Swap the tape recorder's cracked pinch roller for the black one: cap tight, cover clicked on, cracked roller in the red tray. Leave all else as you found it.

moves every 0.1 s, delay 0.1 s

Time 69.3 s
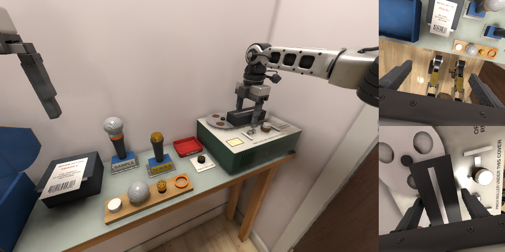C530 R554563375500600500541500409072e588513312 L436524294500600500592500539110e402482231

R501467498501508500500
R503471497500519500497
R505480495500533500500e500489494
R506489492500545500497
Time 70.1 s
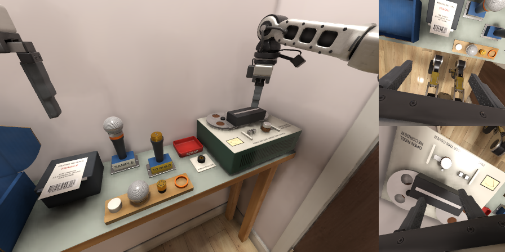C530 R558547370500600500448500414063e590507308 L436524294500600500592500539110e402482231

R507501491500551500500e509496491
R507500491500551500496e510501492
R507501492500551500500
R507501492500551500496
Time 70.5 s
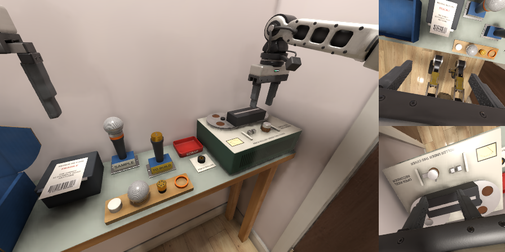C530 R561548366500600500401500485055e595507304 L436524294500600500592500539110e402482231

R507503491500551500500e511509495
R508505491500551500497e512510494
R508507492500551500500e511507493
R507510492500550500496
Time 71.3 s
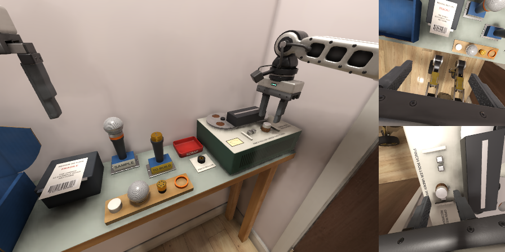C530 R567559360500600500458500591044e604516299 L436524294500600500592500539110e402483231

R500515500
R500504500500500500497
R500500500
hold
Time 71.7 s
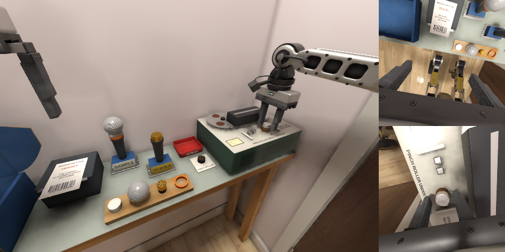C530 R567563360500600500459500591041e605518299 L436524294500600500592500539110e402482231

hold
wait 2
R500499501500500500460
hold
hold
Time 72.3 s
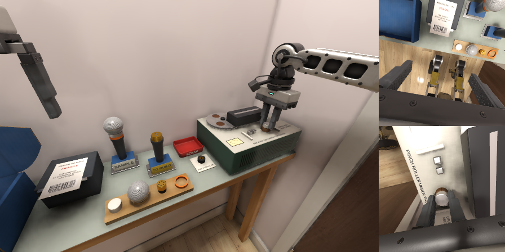C530 R567563360500600500459500591024e605518300 L436524294500600500592500539110e402482231

hold
R500500500500495500500
R500500500500475500500
R500500500500453500500
R500500500500443500500
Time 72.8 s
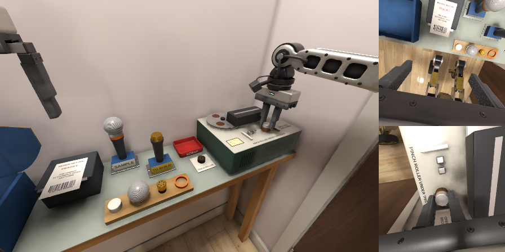C530 R567563360500600500445500584024e605519300 L436524294500600500592500539110e402482231

R500500500500441500500
R500500500500441500500e500499500
R500500500500441500500
R500500500500441500500
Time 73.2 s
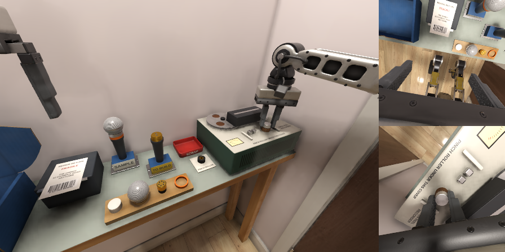C530 R567563360500600500400500500024e605520300 L436524294500600500592500539110e402482231

R500500500500441500500
R500500500500441500500
R500500500500442500500e499497500
R499500500500442500500
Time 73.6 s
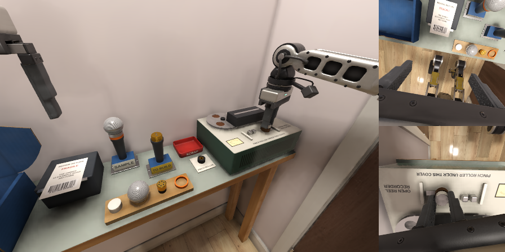C530 R567563360500600500430500429024e605521300 L436524294500600500592500539110e402483231

R499500500500441499500
R499500500500441500500
R500500500500441500500
R500500500500441500500
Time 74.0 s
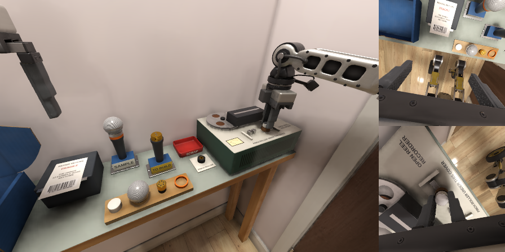C530 R567563360500600500522500402024e605521300 L436524294500600500592500539110e402482231

R499500500500441500500e500500500
R499500500500441500500
R499500500500441500500
R500500500500442500500e500499500
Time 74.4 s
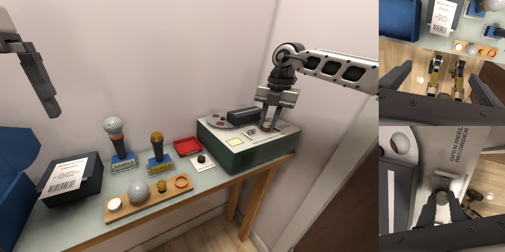C530 R567563360500600500590500456024e605522300 L436524294500600500592500539110e402482231

R500500500500446500500
R500500500500466500500
R500500500500488500510
hold
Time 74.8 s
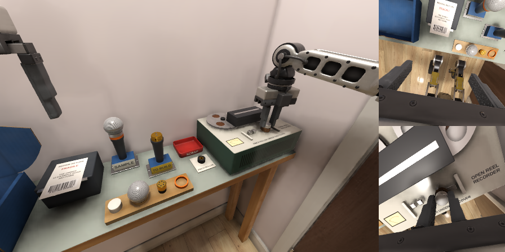C530 R567563360500600500598500518029e605522300 L436524294500600500592500539110e402483231

R500500500500504500500
R500500500500525500500
R500500500500547500500
R500500500500557500500
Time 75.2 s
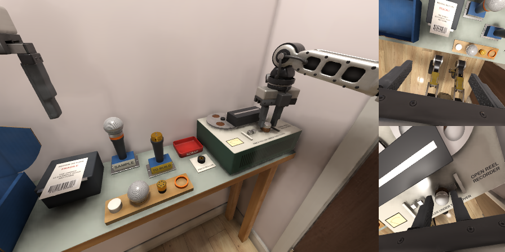C530 R567563360500600500600500502034e605522300 L436524294500600500592500539110e402482231

R500500500500559500500e499496500
R500500500500559500500
R499499500500558500500
R500500500500558500500
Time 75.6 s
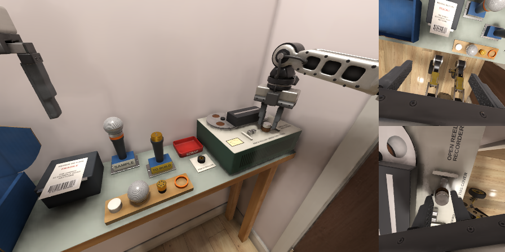C530 R567563360500600500565500424034e605521300 L436524294500600500592500539110e402482231

R500500500500559500500e500497499
R500500500500559500500
R500500500501559500500
R501500500500559500500
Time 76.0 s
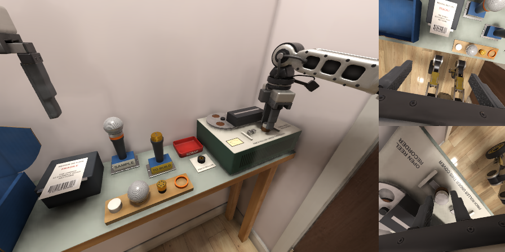C530 R567563360500600500482500402034e605520300 L436524294500600500592500539110e402482231

R500500500500558501500e500497499
R500500500500558500500
R500500500500559500500
R500500500500559500500
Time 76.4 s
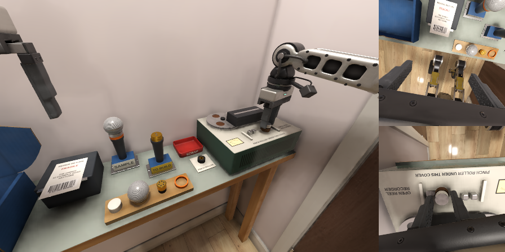C530 R567563360500600500412500452034e605520300 L436524294500600500592500539110e402482231

R500500500500559500500e500497499
R500500500500558500500
R500500500500558500500
R500501500500559500500
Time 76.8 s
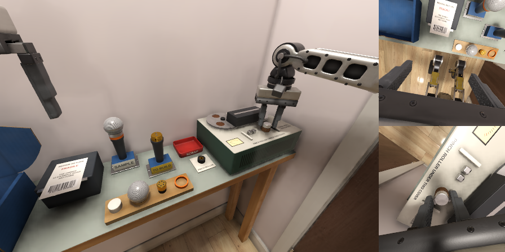C530 R567563360500600500408500539034e605519300 L436524294500600500592500539110e402482231

R500500500500559500500e499497500
R500499500500559500500
R500499500500559500500
R500500500500558500500
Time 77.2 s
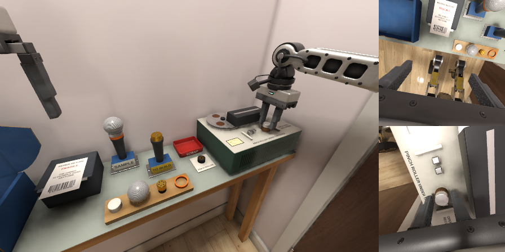C530 R567563360500600500473500596034e605518300 L436524294500600500592500539110e402482231

R500501500500554500500
R500500500500534500500
R500500500500512500466
hold
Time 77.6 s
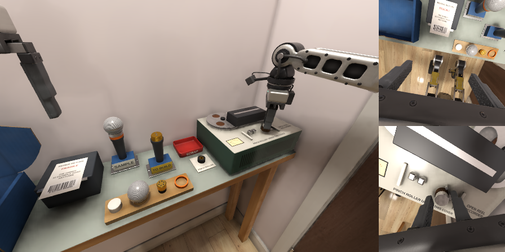C530 R567563360500600500544500590034e605519300 L436524294500600500592500539110e402482231

hold
hold
R500500500500496500500
R500500500500475500500
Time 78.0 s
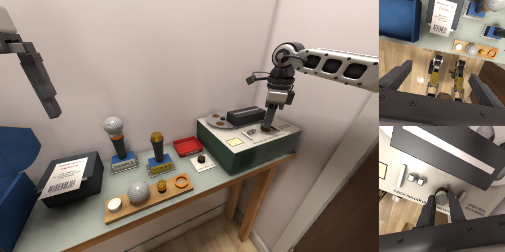C530 R567563360500600500544500590024e605519300 L436524294500600500592500539110e402482231

R500500500500453500500
R500500500500443500500
R500500500500442500500
R500500500500442500500
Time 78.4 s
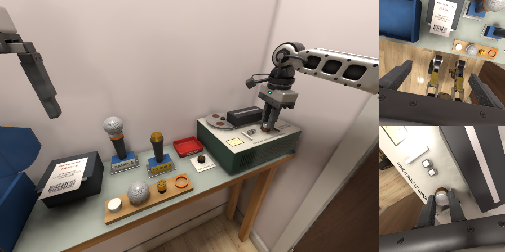C530 R567563360500600500477500597024e605520300 L436524294500600500592500539110e402482231

R500500500500441500500e499498501
R500500500500441500500
R500500500500441500500
R500500500500441500500
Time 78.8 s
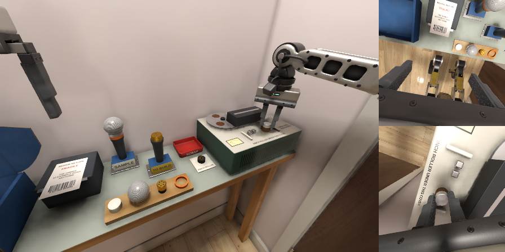C530 R567563360499600500410499543024e605520300 L436524294500600500592500539110e402482231

R500500501500441500500
R500500501500441499500e499498500
R500500501500442500500
R500500501500442500500
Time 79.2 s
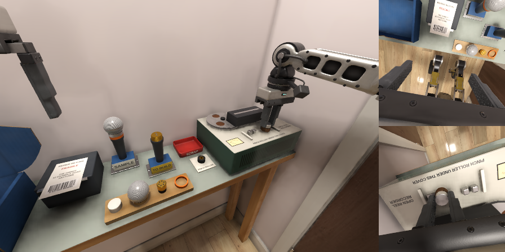C530 R567563360500600500410500456024e605521300 L436524294500600500592500539110e402482231

R499500500501441500500
R499500500501441500500
R499500500500441500500e500497499
R499500500500441500500
